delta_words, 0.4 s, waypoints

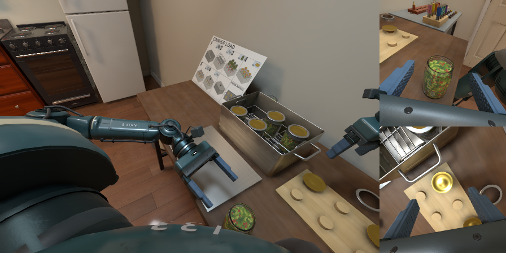R 425 343 267, -3 99 13, 99 1 13, 80. L 78 386 185, 66 27 -70, -73 1 -68, 88. Base. Head 33 43. Camera 521, 0 68 73, 100 0 0

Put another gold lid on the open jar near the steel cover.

R left 6 down 116 near 3 ccw 1 B500500500 E499500
